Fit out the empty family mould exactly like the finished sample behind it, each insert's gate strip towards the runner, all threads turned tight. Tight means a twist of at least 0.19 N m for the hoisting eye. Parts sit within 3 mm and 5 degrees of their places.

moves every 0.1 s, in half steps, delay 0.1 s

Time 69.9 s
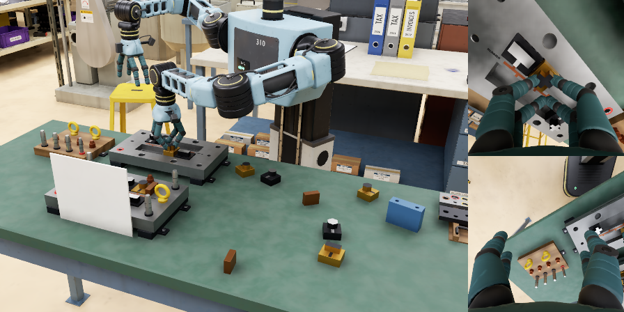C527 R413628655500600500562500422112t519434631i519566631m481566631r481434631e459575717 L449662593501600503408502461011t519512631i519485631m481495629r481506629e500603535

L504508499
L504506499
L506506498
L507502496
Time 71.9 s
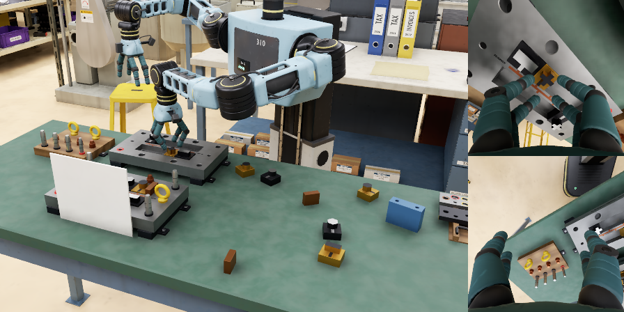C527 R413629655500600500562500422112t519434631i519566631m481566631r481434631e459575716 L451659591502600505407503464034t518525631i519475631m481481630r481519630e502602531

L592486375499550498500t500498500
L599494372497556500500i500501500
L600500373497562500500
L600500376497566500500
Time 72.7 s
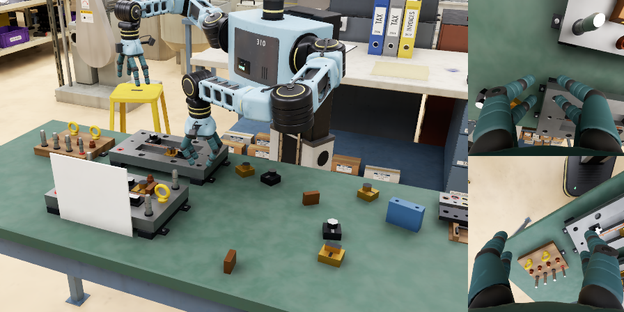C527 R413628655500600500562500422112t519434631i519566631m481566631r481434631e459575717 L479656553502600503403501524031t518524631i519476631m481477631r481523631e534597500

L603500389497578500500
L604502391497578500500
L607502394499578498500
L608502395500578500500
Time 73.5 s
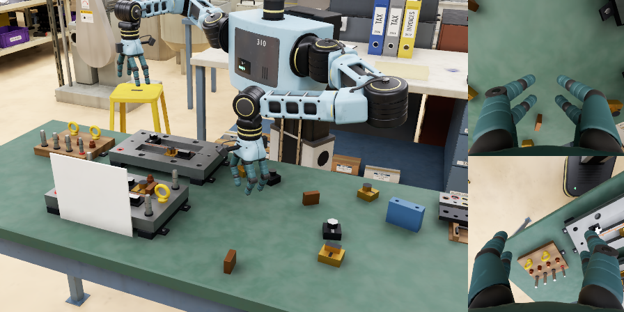C527 R413628655500600500562500422112t519434631i519566631m481566631r481434631e459575717 L514656516501600500459500591031t518524631i519476631m481477631r481523631e590591500

L616500399500574500500
L619500399500572500500
L622500399500570500500e589486577
L626500401500566500500e578490576
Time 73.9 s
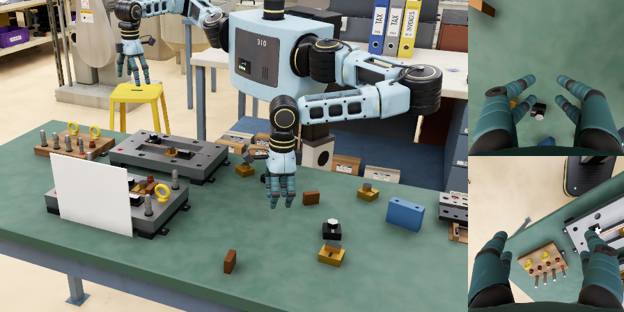C527 R414628655500600500562500422112t519434631i519566631m481566631r481434631e459575716 L529657502500600500494500600031t518524631i519476631m481477631r481523631e604588509

L627502403500562500500e563494570
L625506407500554500500
L618514413499548498500
L595522432499536498500
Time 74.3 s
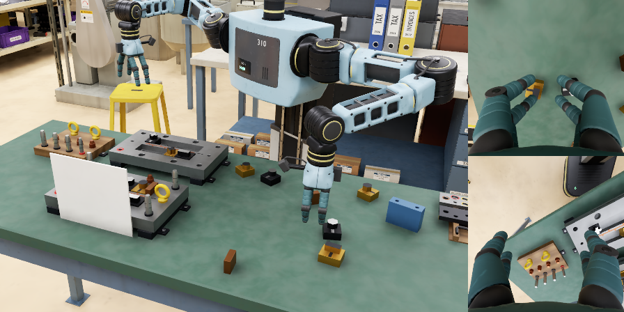C527 R414628655500600500562500422112t519434631i519566631m481566631r481434631e459576716 L549657486499600501529499596031t518524631i519476631m481477631r481523631e615586521

L567528452499526498500
L538524474
hold
hold
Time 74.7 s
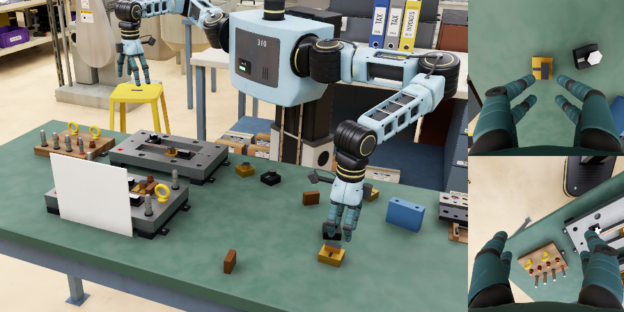C527 R414628655500600500562500422112t519434631i519566631m481566631r481434631e459576716 L562661477500600501544499590031t518524631i519476631m481477631r481523631e618585524

hold
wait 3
L498500501
hold
hold
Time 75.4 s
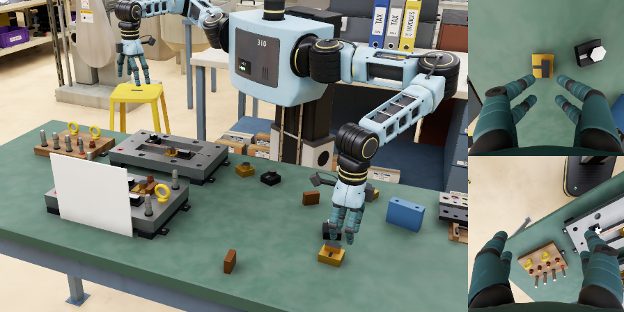C527 R414628655500600500562500422112t519434631i519566631m481566631r481434631e459576716 L562661476500600501545499589031t518524631i519476631m481477631r481523631e617585524

L500500503
hold
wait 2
L500514500
L498530501498500501500
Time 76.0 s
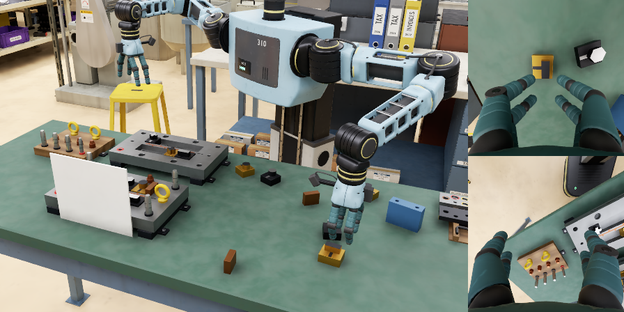C527 R414628655500600500562500422112t519434631i519566631m481566631r481434631e459576716 L562662476500600501545499589031t518524631i519476631m481477631r481523631e617585524

L498548501
L498556501
L498552501e490510485
L500542503
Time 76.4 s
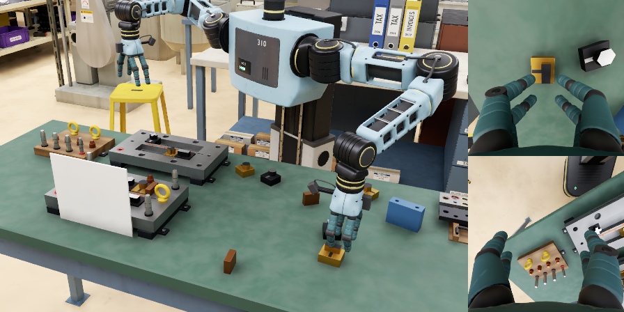C527 R414628655500600500562500422112t519434631i519566631m481566631r481434631e459576716 L561668476500600500545500589031t518524631i519476631m481477631r481523631e616585522

L501524502
hold
hold
hold
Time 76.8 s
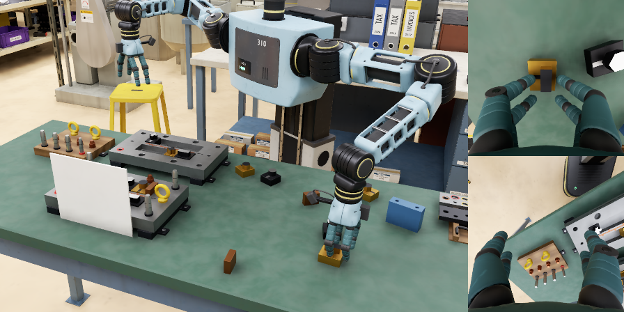C527 R414628655500600500562500422112t519434631i519566631m481566631r481434631e459576716 L561673476500600500545500589031t518524631i519476631m481477631r481523631e615586520

Lt500494500i500506500m500506500r500494500
Lt500488500i500512500m500512500r500488500
L501500502t500488500i500512500
Lt500497499i500506498m500505498r500495498
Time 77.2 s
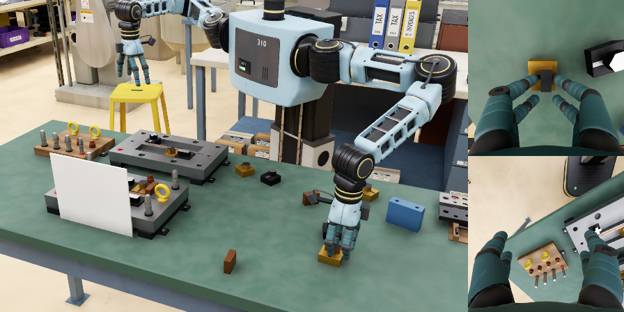C527 R414628655500600500562500422112t519434631i519566631m481566631r481434631e459576716 L561673476500600500545500589017t518516631i519483631m481484631r481516631e615586520

Lt500490496i500517493m500516493r500485493
Lt500482490i500528484m500526485r500474485
Lt500478488i500534479m500529481r500471481
Lm500524484r500476484
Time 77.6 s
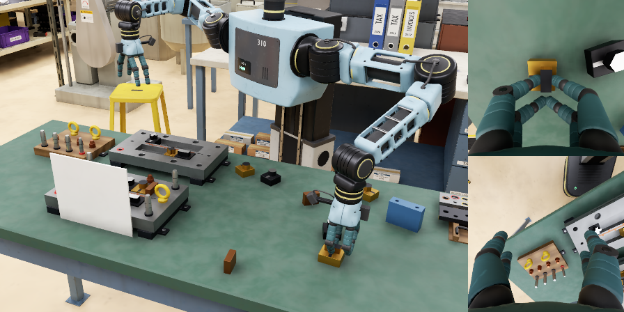C527 R414628655500600500562500422112t519434631i519566631m481566631r481434631e459576716 L561673476500600500545500589009t518513630i519487630m481495627r481505627e615586520

Lt500478489i500534479m500525484r500475484
L500496500
L500490500
L500472503
L497448505
L481412515
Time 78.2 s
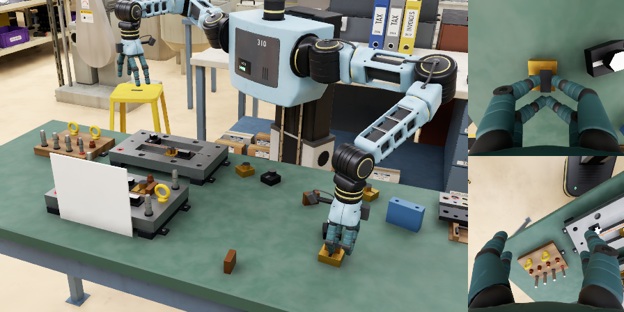C527 R414628655500600500562500422112t519434631i519566631m481566631r481434631e459576716 L561672476500600500545500589009t518512630i519487630m481495627r481505627e616586521

L463384528
L432386553502498499500e497502497
L405406576e480508475
L381442595503498497500e462512451
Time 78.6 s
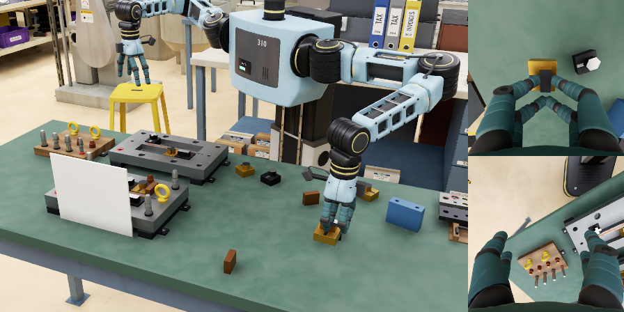C527 R414628655500600500562500422112t519434631i519566631m481566631r481434631e459575716 L556657480500600500545500589009t518512630i519487631m481495627r481505627e617585523

L369470605
L366488614504498499500
L365494619
L369498624503498500500
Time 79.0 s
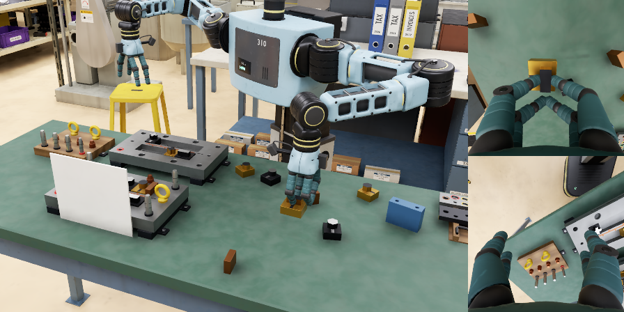C527 R414628655500600500562500422112t519434631i519566631m481566631r481434631e459575716 L537651495501600500544499590009t518512630i519487631m481495627r481505627e609587514

L371498630503498500500
L374498630504496502500e351518423
L376498633504496502500e336516436
L381498635504496502500e321516453
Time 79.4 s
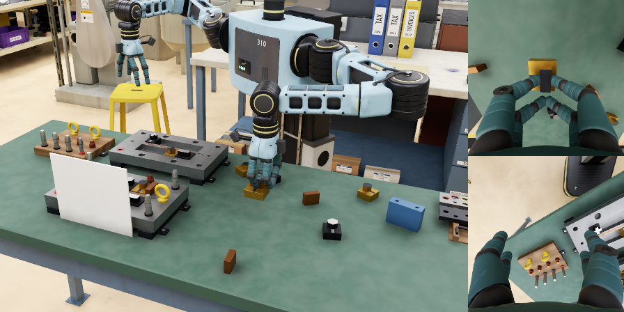C527 R413628655500600500562500422112t519434631i519566631m481566631r481434631e459575716 L516651514503600502543497590009t518512630i519487631m481495627r481505627e590590500

L383496638e312512471
L386496641504498502500
L388496641504498502500
L391498644506496501500
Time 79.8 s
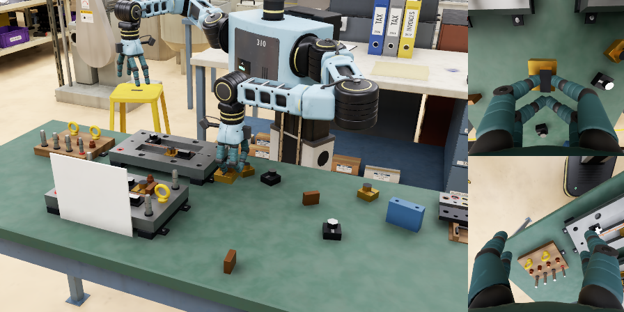C527 R413628655500600500562500422112t519434631i519566631m481566631r481434631e459575716 L497651535503600503541496591009t518512630i519487631m481495627r481505627e560592494

L395498646
L398498649
L402496651504498502500t500479489i500535477
L404496654
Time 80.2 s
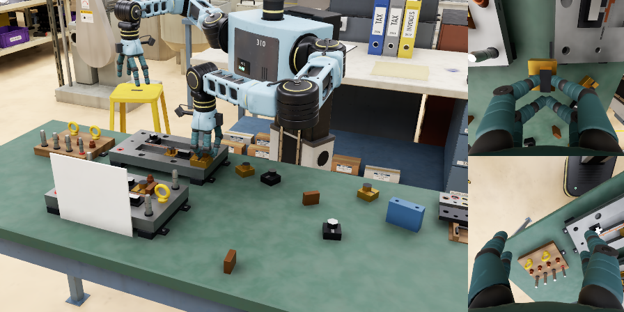C527 R413628655500600500562500422112t519434631i519566631m481566631r481434631e459575717 L479651558504600505540494592009t518512630i519487631m481495627r481505627e531595501

L408496656504496502500
L412498658
L417500657
L423508652504498505500
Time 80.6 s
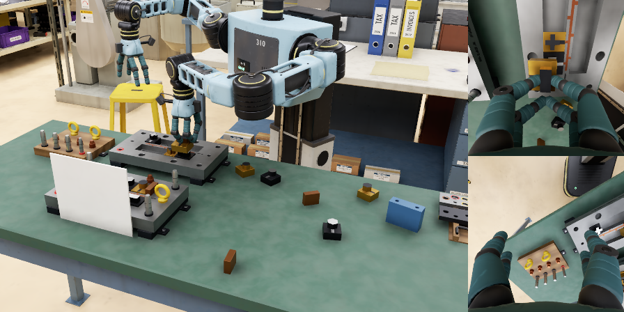C527 R413628655500600500562500422112t519434631i519566631m481566631r481434631e459575717 L462651585505600506538493592009t518512630i519487631m481495627r481505627e504596524

L432518641
L450530609
L469536572
L485528538
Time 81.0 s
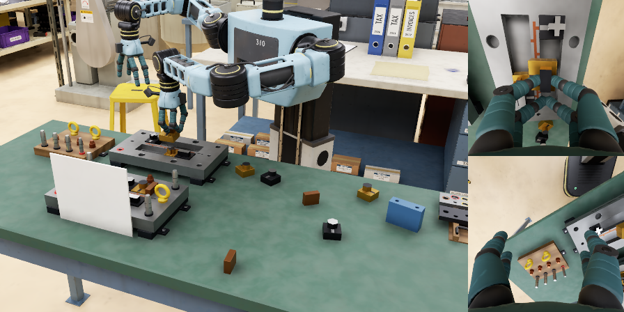C527 R413629655500600500562500422112t519434631i519566631m481566631r481434631e459575716 L452654604505600507538492592009t518512630i519487631m481495627r481505627e496597540

hold
hold
hold
hold
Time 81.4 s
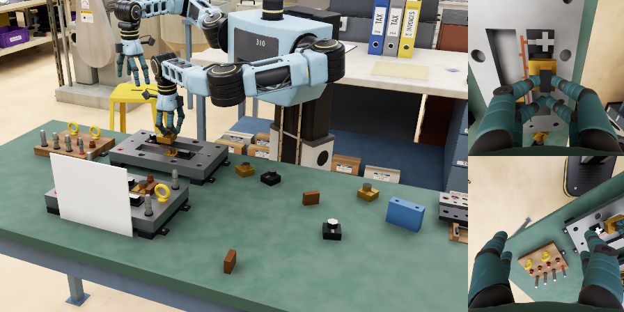C527 R413628655500600500562500422112t519434631i519566631m481566631r481434631e459575716 L450658609504600507537492592009t518512630i519487631m481495627r481505627e495599545

hold
hold
L504496499
L506496498
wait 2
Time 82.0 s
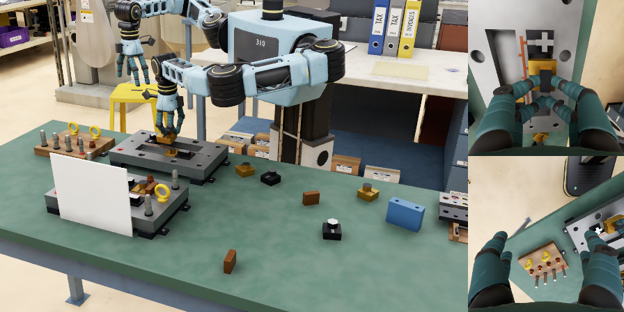C527 R413628655500600500562500422112t519434631i519566631m481566631r481434631e459575716 L450658609504600507537492592009t518512630i519487631m481495627r481505627e495599545

hold
Lt501480490i500535476
L500500500498498501500
L498504501495498504500
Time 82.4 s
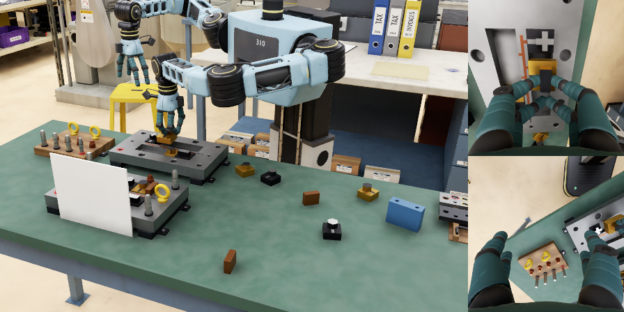C527 R413628655500600500562500422112t519434631i519566631m481566631r481434631e459575716 L450658609504600507537492592009t519512630i519487631m481495627r481505627e495599544

L494506502494496505500
L496506501
L498506501
L502504499498500504500
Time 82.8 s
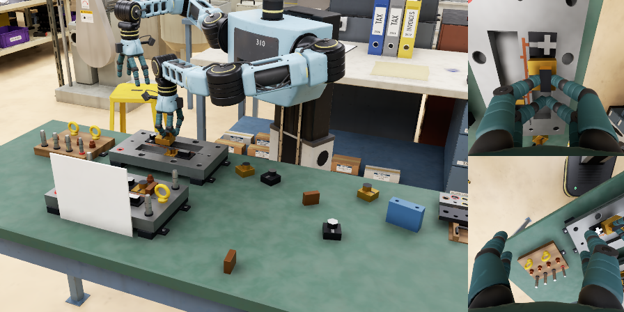C527 R413629655500600500562500422112t519434631i519566631m481566631r481434631e459575716 L449660609502600505536495593009t519512630i519487631m481495627r481505627e495599546

L503502497
L503502497497500503500
L503504500493500504500
L505508503491500505500
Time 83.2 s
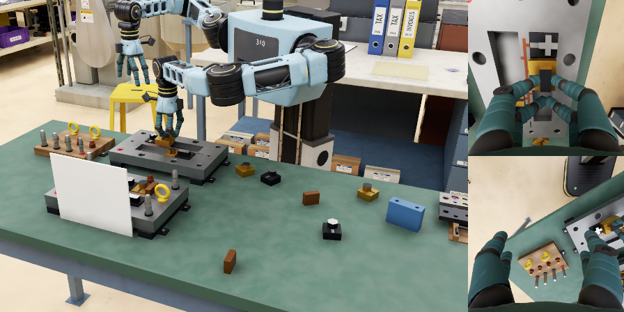C527 R413628655500600500562500422112t519434631i519566631m481566631r481434631e459575717 L449661609501600504536496593009t519512630i519487631m481495627r481505627e495599546

L505510503487500506500
L505510503489500506500
L504508505
L504508502
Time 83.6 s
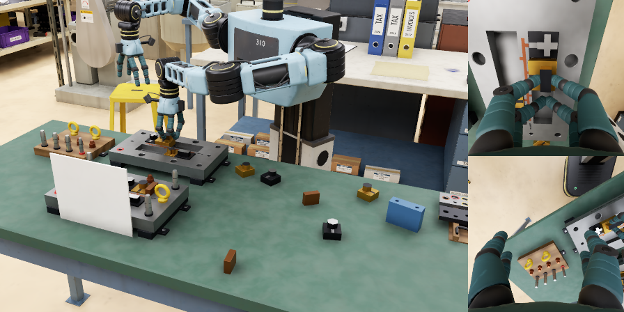C527 R413629655500600500562500422112t519434631i519566631m481566631r481434631e459575716 L449663610498600497536503593009t519512630i519487631m481495627r481505627e494599549

L504508502498500501500
L501508502
hold
L500502503
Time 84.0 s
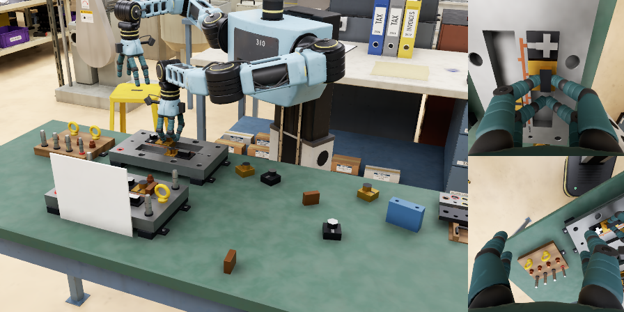C527 R413628655500600500562500422112t519434631i519566631m481566631r481434631e459575716 L449665610498600496536504593009t519512630i519487631m481495627r481505627e494599550

L498498504
hold
L500498503
hold
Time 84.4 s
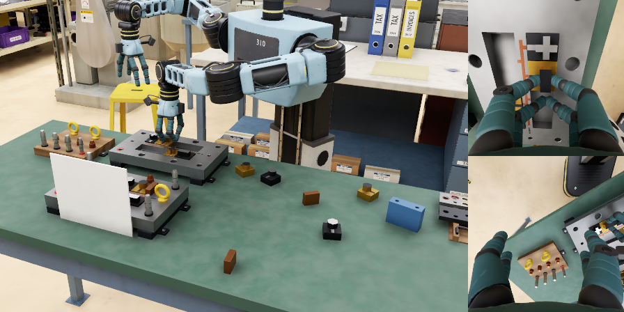C527 R413628655500600500562500422112t519434631i519566631m481566631r481434631e459575716 L448665610498600496536504593009t519512630i519487631m481495627r481505627e494599551

hold
Lt500488495i501524488m500516491r500484491
Lt500498500i500504499m500503499r500497499
L501496502t500502500i500498500m500498500r500502500
L501492502t500504500i500496500m500496500r500504500
L500474500t500508500i500493500m500490501r500510501
L502454493t500514501i500487499m500483502r500516502
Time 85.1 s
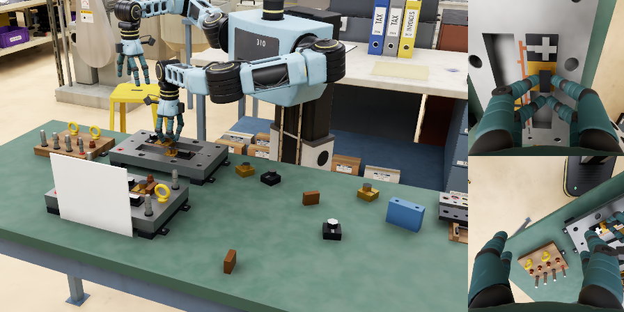C527 R413629655500600500562500422112t519434631i519566631m481566631r481434631e459575717 L448664611498600496536504593016t519515630i519483631m481492628r481508628e494599551

L501426470t500511501m500484503r500516503
L502410439500502500500i500493500m500488502r500512502
L501418398i500498500m500493501r500507501
L503440365499504498500m500496500r500504500
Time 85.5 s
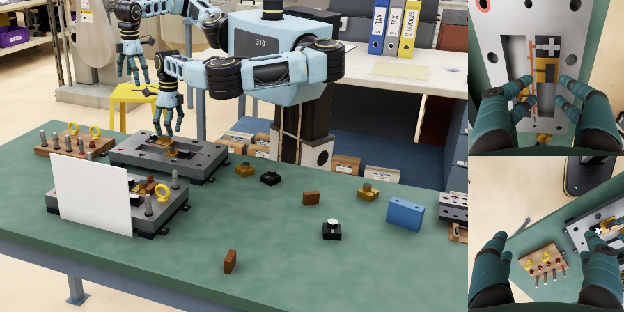C527 R413628655500600500562500422112t519434631i519566631m481566631r481434631e459575716 L448653605497600497537504593039t519527631i519472631m481476631r481524631e495593543

L505468343500506497500
L510484333500506497500r500502500
L518494330500506497500m500499500
L528498329499506498500
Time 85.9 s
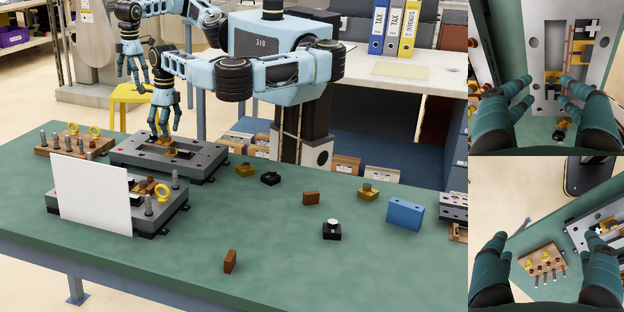C527 R413628655500600500562500422112t519434631i519566631m481566631r481434631e459575717 L448648585497600497539504592039t519527631i519472631m481473631r481527631e501591529

L536500330499508498500
L546500332499508498500
L556500335500508497500
L567500339500508497500
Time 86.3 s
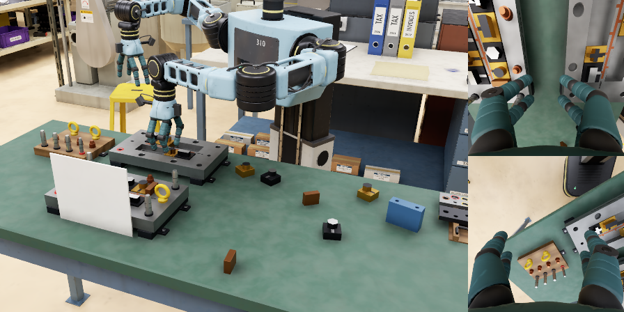C527 R413628655500600500562500422112t519434631i519566631m481566631r481434631e459575717 L452647558497600497542503590039t519527631i519472631m481473631r481528631e514590512

L580500346500508497500
L592500354500508497500
L605500364500508497500
L617500372500508497500
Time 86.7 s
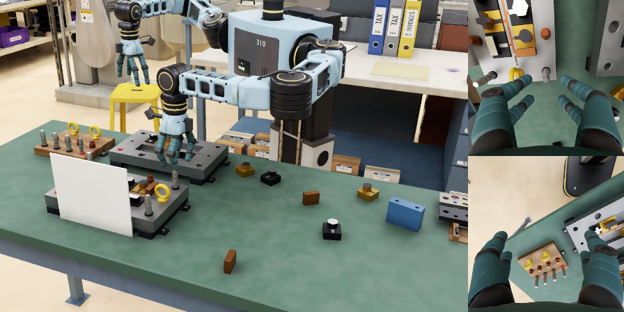C527 R413628655500600500562500422112t519434631i519566631m481566631r481434631e459575717 L463647533498600498547503588039t519527631i519472631m481473631r481528631e533590500

L630500385500508497500
L642502399500508497500
L652502414500508497500
L658502427500508497500
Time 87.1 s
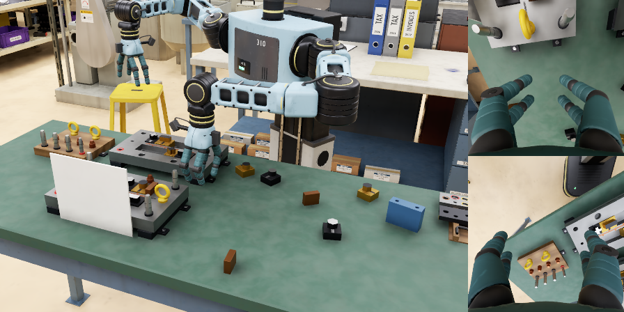C527 R413628655500600500562500422112t519434631i519566631m481566631r481434631e459575717 L482647514498600499550502586039t519527631i519472631m481473631r481528631e557590494

L663500440500508497500
L666500453
L671500465502506496500
L673500477502506496500
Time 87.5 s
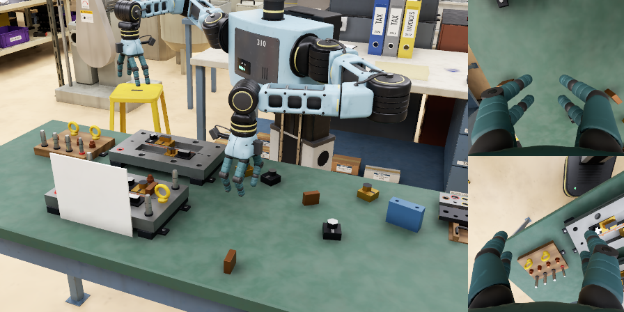C527 R413628655500600500562500422112t519434631i519566631m481566631r481434631e459575717 L507647503498600499554502584039t519527631i519472631m481473631r481528631e585589498

L673502487502508496500
L674502494e640490628
L673506502502506496500
L670516508502506496500
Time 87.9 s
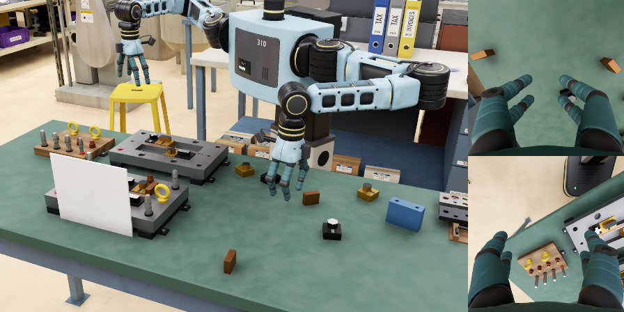C527 R414628655500600500562500422112t519434631i519566631m481566631r481434631e459576716 L537647499498600499557502582039t519527631i519472631m481473631r481528631e615587520

L654540513
L629564515500504497500e552486620
L588572513
L552566509502502499500
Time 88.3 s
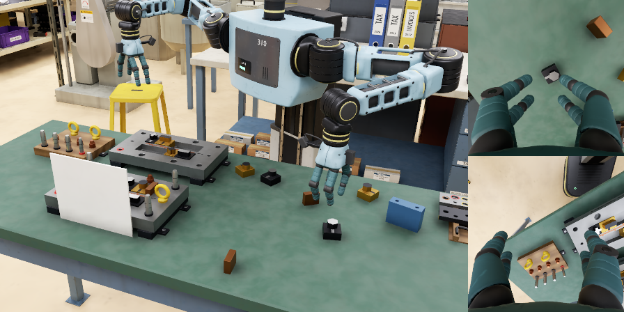C527 R414628655500600500562500422112t519434631i519566631m481566631r481434631e459576716 L559652500499600500559501580039t519527631i519472631m481473631r481528631e625585537

L524544504
hold
hold
L501502502
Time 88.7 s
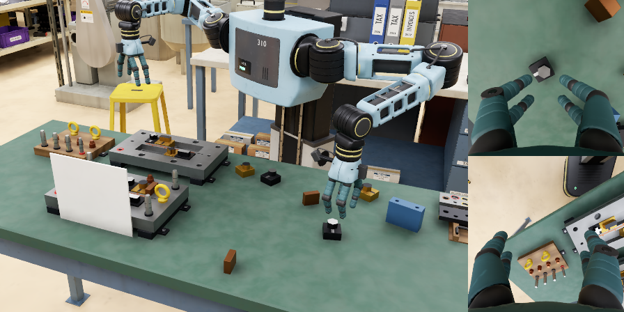C527 R414628655500600500562500422112t519434631i519566631m481566631r481434631e459576716 L565661501499600500560500580039t519528631i519472631m481473631r481528631e626584542

hold
hold
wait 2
L499502498
hold
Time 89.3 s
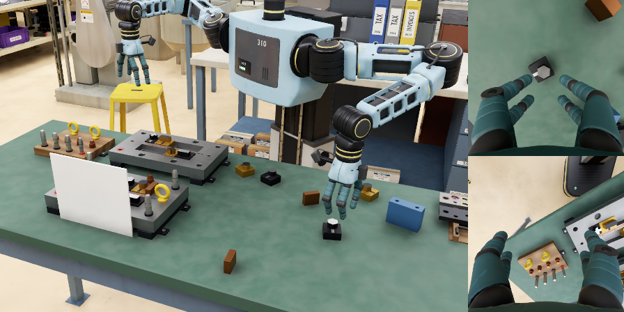C527 R414628655500600500562500422112t519434631i519566631m481566631r481434631e459576716 L565661502500600500560500580039t519528631i519472631m481473631r481528631e626584542

hold
hold
hold
L500514497499500498500
L502530496
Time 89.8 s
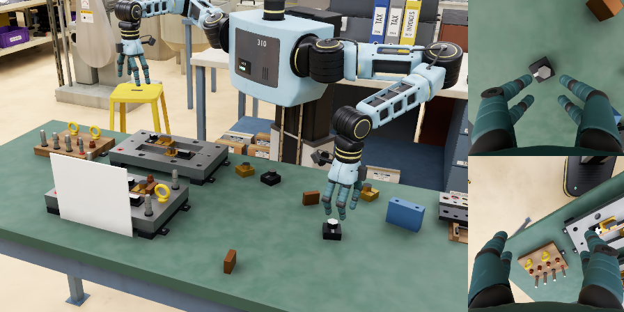C527 R414628655500600500562500422112t519434631i519566631m481566631r481434631e459576716 L565662501500600500560500580039t519528631i519472631m481473631r481528631e626584541

L501548494
L501556494e491506474
L502552496e491508476
L502542499e493508482
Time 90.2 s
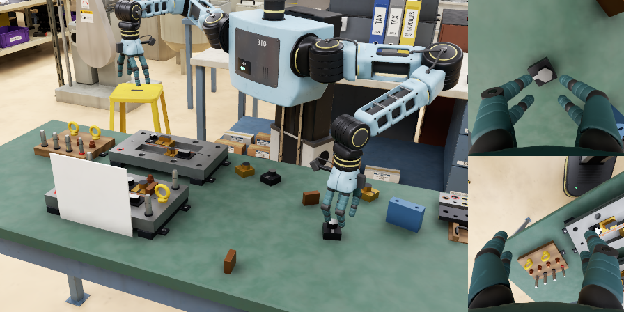C527 R414628655500600500562500422112t519434631i519566631m481566631r481434631e459576716 L565668500501600500560500580039t519528631i519472631m481473631r481528631e625584538

hold
L500512500
hold
hold
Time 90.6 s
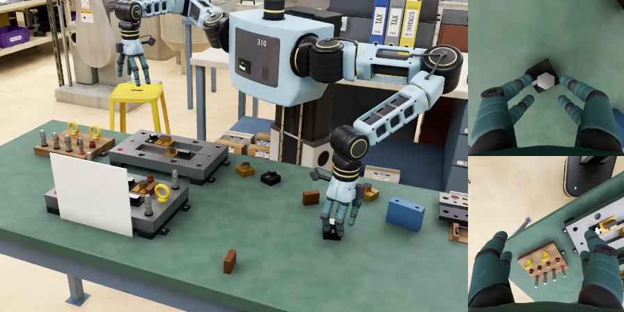C527 R414628655500600500562500422112t519434631i519566631m481566631r481434631e459575716 L565673500501600500560500580039t519528631i519472631m481473631r481528631e624585535

hold
Lt500494500i500506500m500505500r500495500
Lt500488500i500512500m500511500r500489500
Lt500488500m500511500r500489500
Lt500490500i500512500m500511500r500489500
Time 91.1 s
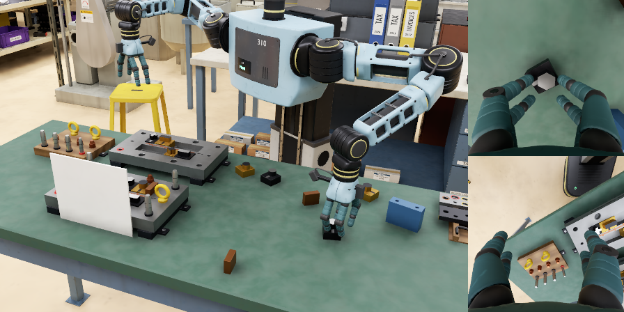C527 R414628655500600500562500422112t519434631i519566631m481566631r481434631e459575716 L565673500500600500560500580030t519522631i519476631m481476631r481524631e624585535

Lt500496498i500505498m500505498r500495498
Lt500488494i500519491m500516492r500484492
Lt500479489i500531482m500527484r500473484
Lt500477488i500534480m500527483r500473483
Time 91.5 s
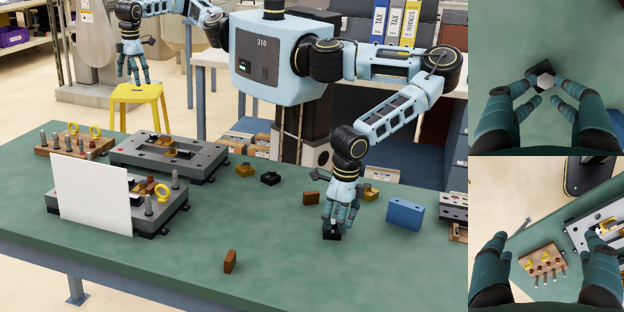C527 R414628655500600500562500422112t519434631i519566631m481566631r481434631e459575716 L565673500500600500560500580019t519517631i519482631m481488629r481513629e624585535

Lt500475488i500535480m500521487r500479487
L501498502r500480488
hold
L501494502
L500490500
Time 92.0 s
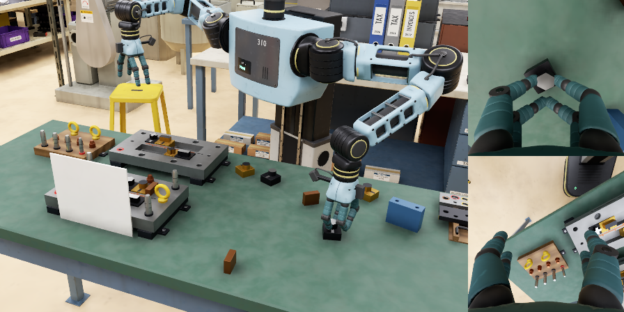C527 R414628655500600500562500422112t519434631i519566631m481566631r481434631e459575716 L565673500500600500560500580017t519516630i519483630m481495626r481505626e624585535

L500472500
L497448500500502500500
L490408500e509496526
L476374499500504500500e507504521
